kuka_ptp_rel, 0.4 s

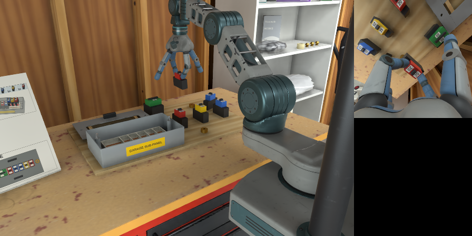R joints 4 6 45 41 -2 91 -2, 723 -96 166, 4 -1 -100, 99 -10 4, 34, tips 0 -26 156, 103 0 154, 0 27 157, -103 0 154. Torso joints 577. Base. Camera -246 622 476, 75 -54 -39, -59 -81 -1

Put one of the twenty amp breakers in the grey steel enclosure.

PTP_REL {A1 -0.04, A2 0.02, A3 -0.09, A4 -0.26, A5 0.49, A6 0.31, A7 -0.47}
GRIP(19.5)
SET_index({index_x -1.9, index_y 0.0, index_z 0.3})
SET_ring({ring_x 1.9, ring_y 0.0, ring_z 0.3})
